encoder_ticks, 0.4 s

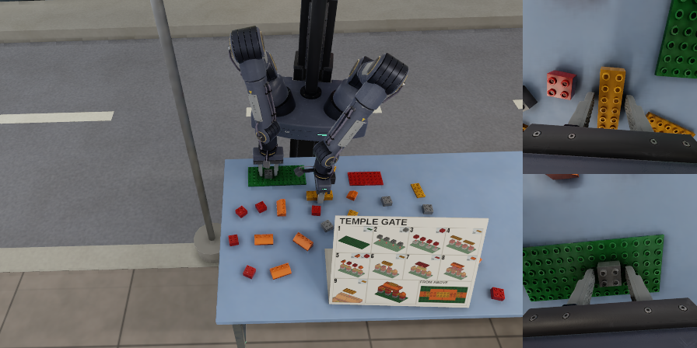R joints -21 47 -13 129 -49 13 51, 331 -135 25, 0 0 -100, 16 -99 0, 45. L joints -13 55 4 109 -49 31 -19, 408 66 18, 0 0 -100, -99 -15 0, 45. Torso joints 516. Base. Camera 1295 -2 1185, -63 -10 -77, -14 99 -2
1809,2586,1896,3512,1486,2197,2630,45,1899,2677,2098,3291,1490,2397,1826,45,516,0,0,2048

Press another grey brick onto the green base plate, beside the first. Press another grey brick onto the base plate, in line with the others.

1830,2524,1959,3501,1545,2285,2613,45,1921,2617,2123,3313,1510,2430,1787,45,516,0,0,2048
